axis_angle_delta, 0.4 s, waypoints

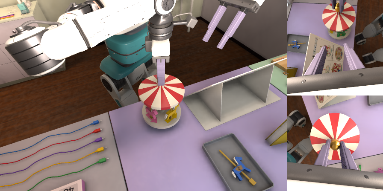R 366 -172 234, 0 0 -100, 65 -76 0, 28. L 442 26 311, -11 -53 -84, -98 21 0, 52. Base. Camera 643 -498 629, -51 43 -75, 72 69 -9

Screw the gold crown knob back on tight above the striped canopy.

right position: 0.0 -0.1 -0.1; rotation: 0.00 0.00 -1.00 51.0; gripper: 0.0
left position: 0.0 0.0 0.0; rotation: 0.91 -0.32 -0.26 0.2
base: 0.0 0.0 0.0
